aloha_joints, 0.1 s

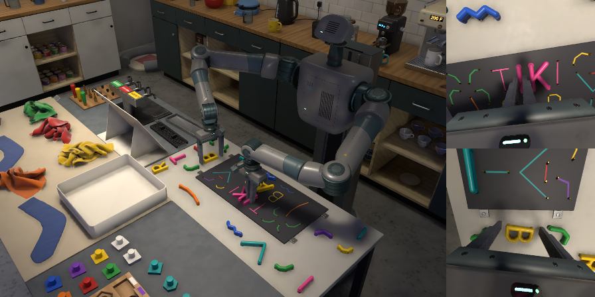R joints 101 57 -123 120 -97 66 -20, 497 -326 23, 0 0 -100, 99 -13 0, 104. L joints 75 19 -86 99 -104 91 80, 564 18 25, 0 0 -100, 0 -100 0, 10. Torso joints 635. Base. Camera 1480 905 1171, -54 -62 -57, -75 66 -1
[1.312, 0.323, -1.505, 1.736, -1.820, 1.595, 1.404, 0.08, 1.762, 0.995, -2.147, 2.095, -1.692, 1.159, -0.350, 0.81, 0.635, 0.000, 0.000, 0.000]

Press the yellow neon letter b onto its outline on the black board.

[1.307, 0.325, -1.508, 1.736, -1.826, 1.590, 1.404, 0.00, 1.765, 0.998, -2.146, 2.099, -1.690, 1.161, -0.341, 0.50, 0.634, 0.000, 0.000, 0.000]
